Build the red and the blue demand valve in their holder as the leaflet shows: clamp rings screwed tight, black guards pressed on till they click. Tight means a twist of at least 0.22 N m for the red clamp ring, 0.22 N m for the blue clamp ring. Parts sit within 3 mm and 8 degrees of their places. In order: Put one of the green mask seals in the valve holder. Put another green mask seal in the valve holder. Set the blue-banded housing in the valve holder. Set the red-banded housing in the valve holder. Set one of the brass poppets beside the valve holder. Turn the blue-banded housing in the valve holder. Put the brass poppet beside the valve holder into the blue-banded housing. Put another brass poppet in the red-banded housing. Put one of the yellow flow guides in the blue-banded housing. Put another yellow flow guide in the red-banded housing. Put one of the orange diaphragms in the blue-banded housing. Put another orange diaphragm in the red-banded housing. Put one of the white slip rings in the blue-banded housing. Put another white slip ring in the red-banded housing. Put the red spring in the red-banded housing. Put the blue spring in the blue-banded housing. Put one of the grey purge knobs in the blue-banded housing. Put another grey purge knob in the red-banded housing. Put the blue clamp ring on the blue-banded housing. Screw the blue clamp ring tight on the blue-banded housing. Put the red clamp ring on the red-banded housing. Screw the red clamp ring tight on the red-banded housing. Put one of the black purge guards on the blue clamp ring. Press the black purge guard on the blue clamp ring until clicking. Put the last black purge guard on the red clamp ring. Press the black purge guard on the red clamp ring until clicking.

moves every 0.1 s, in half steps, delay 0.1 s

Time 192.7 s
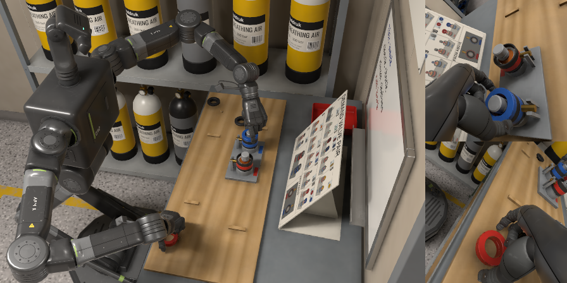C545 R447800449500600500528500596049t515503625i515591625m506543574r490540566l479539560e374738395 L517784543500600500482500598032t517485625i514421625m507455563r490457556l478458551e464720624

L498504502500544500500t495484497
L496504502500532502500
L498506502500522502500
L500498502500498500500
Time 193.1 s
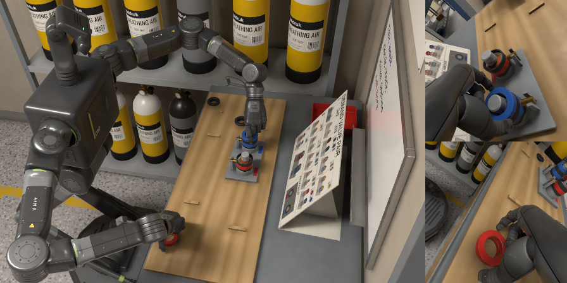C545 R447800449500600500528500596049t515503625i515591625m506543574r490540566l479539560e374738395 L517784543500600500508500600031t518484624i514421625m507455563r490457556l478458551e467725620

Lt493485497
hold
hold
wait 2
L498500502500506500500t493484497i503518497
